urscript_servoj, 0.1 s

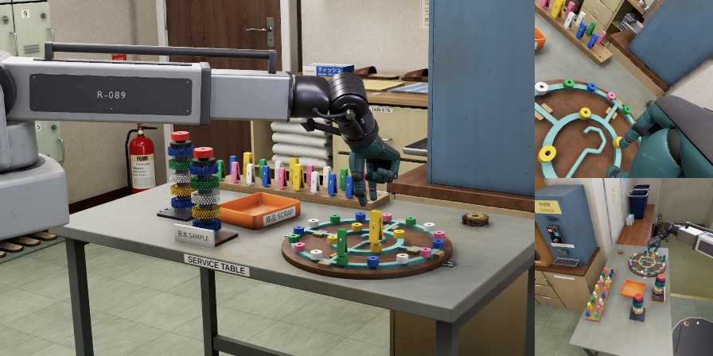R joints 33 85 113 30 -64 -59, 643 -277 117, -1 -1 -100, 95 30 -1, 8, tips 15 28 121, 15 68 123, 7 34 75, -8 29 70, -17 31 61. Torso joints 666. Base. Camera -477 -1365 542, 61 75 -24, 77 -63 -3
servoj([0.5784, 1.4909, 0.113, 0.5321, -1.1157, -1.0308])
rq_move(232)
set_thumb([0.015, 0.028, 0.121])
set_index([0.015, 0.068, 0.123])
set_middle([0.007, 0.034, 0.075])
set_ring([-0.008, 0.029, 0.070])
set_little([-0.017, 0.031, 0.061])
set_torso([0.666])
set_base([0.000, 0.000, 0.0000])

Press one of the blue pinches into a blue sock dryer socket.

servoj([0.4911, 1.4953, 0.107, 0.5010, -1.0766, -0.9439])
rq_move(226)
set_thumb([0.015, 0.027, 0.122])
set_index([0.015, 0.069, 0.123])
set_middle([0.006, 0.036, 0.085])
set_ring([-0.008, 0.030, 0.072])
set_little([-0.017, 0.031, 0.065])
